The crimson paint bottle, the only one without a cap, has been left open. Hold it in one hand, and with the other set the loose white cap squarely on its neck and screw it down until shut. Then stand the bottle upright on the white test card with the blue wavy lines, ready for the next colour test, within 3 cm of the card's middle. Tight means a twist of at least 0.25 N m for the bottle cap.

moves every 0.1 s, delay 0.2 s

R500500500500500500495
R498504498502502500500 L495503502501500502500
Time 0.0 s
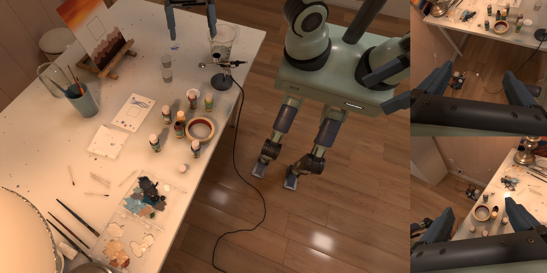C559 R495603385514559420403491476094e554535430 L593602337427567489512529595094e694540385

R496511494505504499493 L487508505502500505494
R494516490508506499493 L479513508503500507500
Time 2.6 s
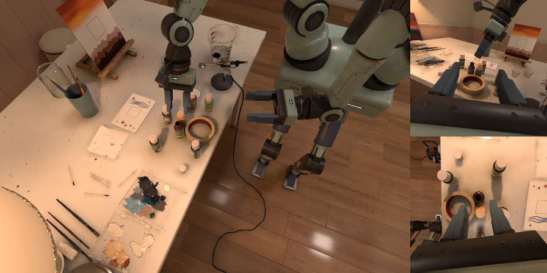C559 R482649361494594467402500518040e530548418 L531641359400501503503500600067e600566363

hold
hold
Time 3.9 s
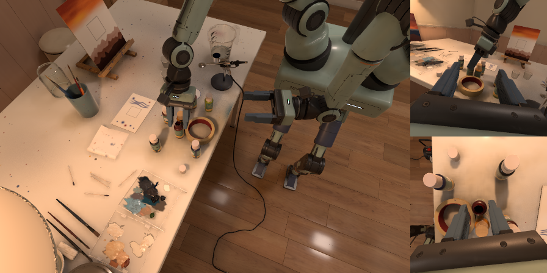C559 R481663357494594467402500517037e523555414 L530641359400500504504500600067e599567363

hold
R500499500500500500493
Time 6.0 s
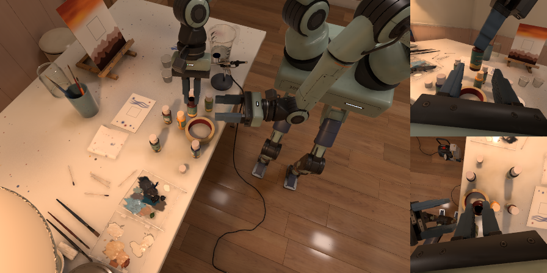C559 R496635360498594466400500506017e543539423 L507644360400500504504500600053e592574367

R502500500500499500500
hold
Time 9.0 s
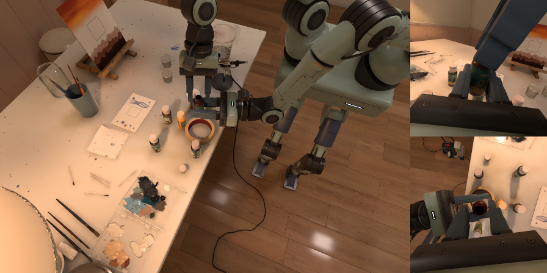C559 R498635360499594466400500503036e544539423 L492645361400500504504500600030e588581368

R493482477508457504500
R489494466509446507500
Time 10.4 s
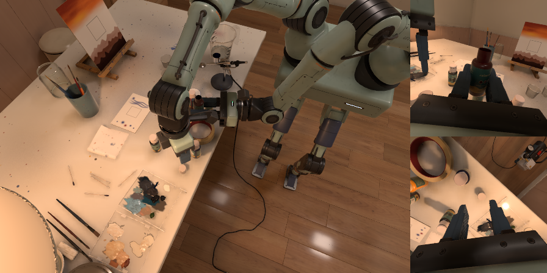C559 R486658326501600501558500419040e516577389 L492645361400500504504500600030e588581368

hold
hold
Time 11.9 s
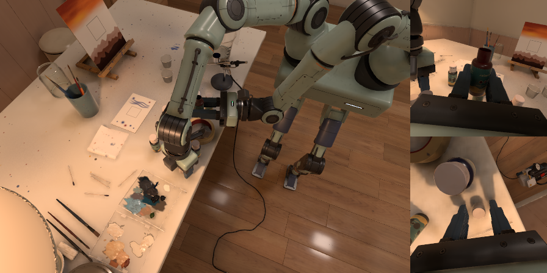C559 R485677325500600500574500432033e513587387 L492645361400500504504500600030e588581368

hold
R500500500500500500493
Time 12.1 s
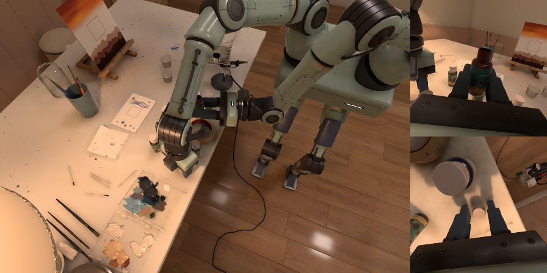C559 R485677325500600500574500432026e513587387 L492645361400500504504500600030e588581368

hold
R500500500500500500493
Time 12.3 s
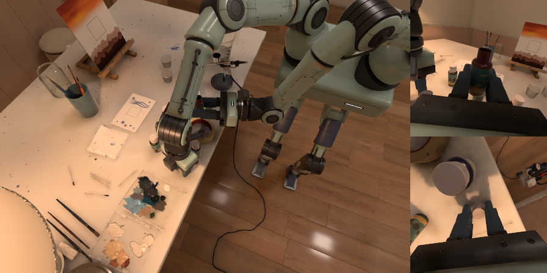C559 R485677325500600500574500432022e513587387 L492645361400500504504500600030e588581368

hold
R500498500500498500493
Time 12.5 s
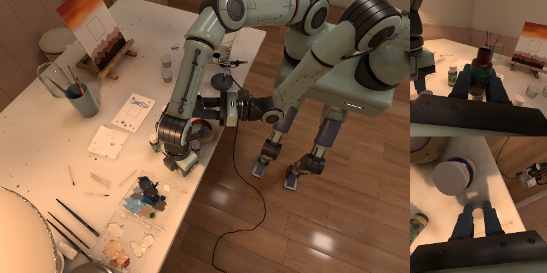C559 R485677325500600500574500432022e513587387 L492645361400500504504500600030e588581368

R500490501500490501500
R500478501501479503500
R500461502501464505500
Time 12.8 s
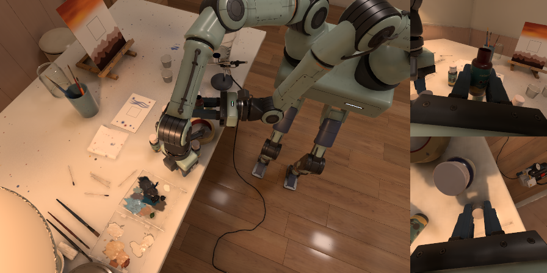C559 R485677325500600500575500433022e513586387 L492645361400500504504500600030e588581368

R500448503501452506500
R500439503502444506500e507467520
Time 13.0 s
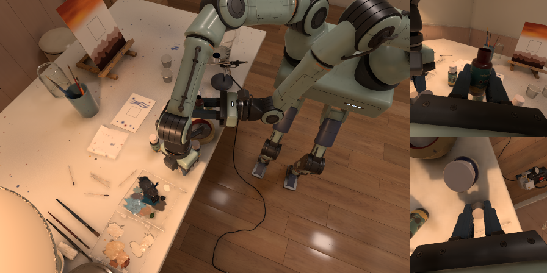C559 R485672325498600500583502444022e514583388 L492645361400500504504500600030e588581368

R500435504502440507500e507468522
R501435504502438507500
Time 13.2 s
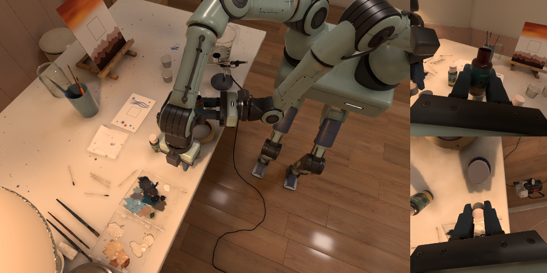C559 R485663325494600499596505472022e515576392 L492645361400500504504500600030e588581368

R501437507503437508500
R504444513504437508500
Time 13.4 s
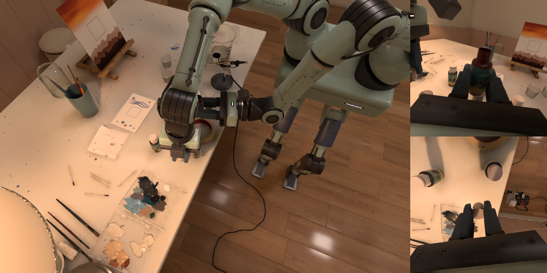C559 R485651326490600498599510508022e516571396 L492645361400500504504500600030e588581368

R507453520505436509500
R511464529506436510500
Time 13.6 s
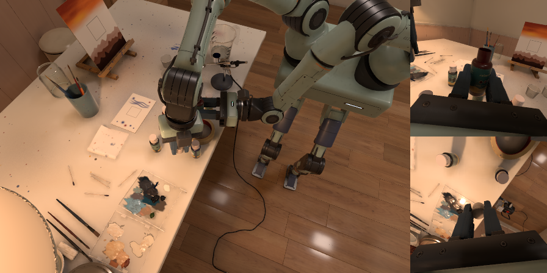C559 R485640327487599495588514545022e518565401 L492645361400500504504500600030e588581368

R515474537507437511500e525461542
R518484544508439512500
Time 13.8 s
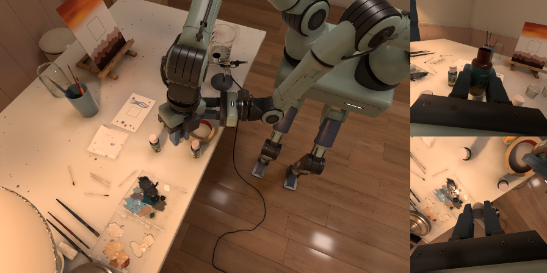C559 R486632331484598492564517575022e521558407 L492645361400500504504500600030e588581368

R519492547509441512500
R519497546509446512500
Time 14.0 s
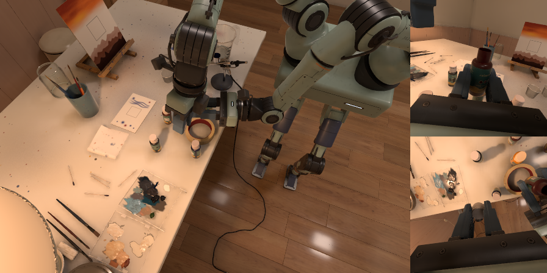C559 R489628338480597489530517594022e527551415 L492645361400500504504500600030e588581368

R518500543509451510500
R515503538508458509500e561472500
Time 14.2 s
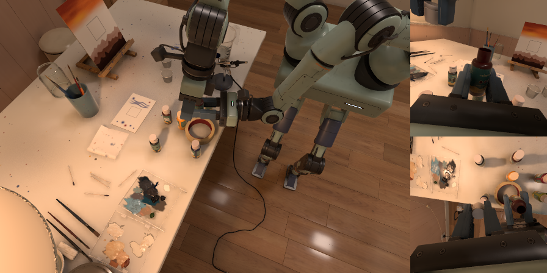C559 R492626346477596486494513599022e537543420 L492645361400500504504500600030e588581368

R511507530506467507500e541484501
R508508521504478504500
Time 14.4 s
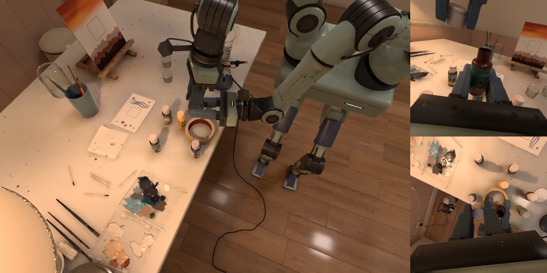C559 R495627354475596484466507594022e549537420 L492645361400500504504500600030e588581368

R504507511503489502500
hold
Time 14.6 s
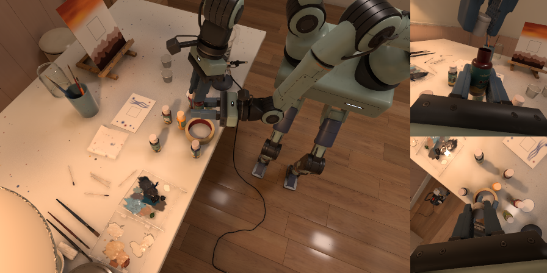C559 R497627358475595483451503587022e552536420 L492645361400500504504500600030e588581368

hold
hold
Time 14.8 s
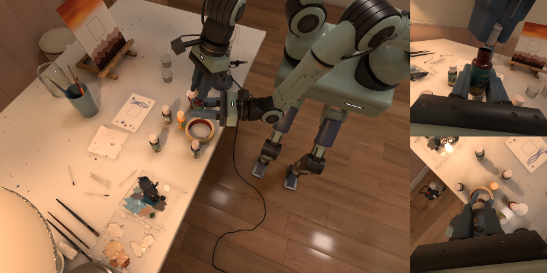C559 R498629361475595482443500582022e554535421 L492645361400500504504500600030e588581368

hold
R500500500
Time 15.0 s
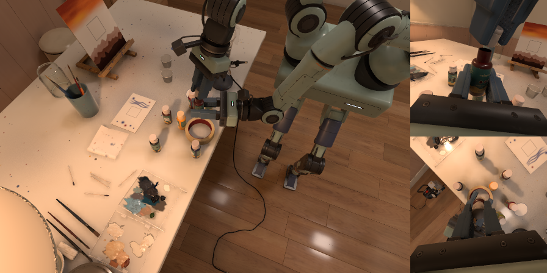C559 R498629361475595483443500582022e554535421 L492645361400500504504500600030e588581368

R501503500
R502505500500499501500
R502506501
R501506501500500501500
